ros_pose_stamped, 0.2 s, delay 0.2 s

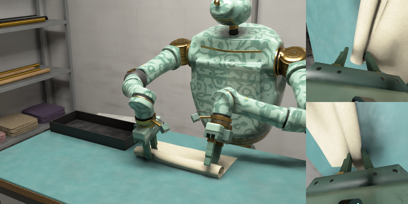R 582 -101 25, -23 -1 -97, 97 0 -23, 29. L 571 117 35, 50 1 -87, -87 1 -50, 50. Camera 1604 558 604, -80 -51 -31, -53 85 -2
right_pose: {position: {x: 0.5816, y: -0.1014, z: 0.0250}, orientation: {x: -0.702, y: -0.703, z: 0.087, w: 0.081}}
right_gripper: {position: 0.0293}
left_pose: {position: {x: 0.5714, y: 0.1165, z: 0.0355}, orientation: {x: -0.681, y: 0.685, z: -0.179, w: 0.187}}
left_gripper: {position: 0.0500}

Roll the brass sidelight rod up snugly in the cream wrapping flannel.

right_pose: {position: {x: 0.5743, y: -0.1020, z: 0.0281}, orientation: {x: -0.705, y: -0.705, z: -0.044, w: -0.056}}
right_gripper: {position: 0.0193}
left_pose: {position: {x: 0.5773, y: 0.1081, z: 0.0526}, orientation: {x: -0.706, y: 0.708, z: 0.023, w: -0.005}}
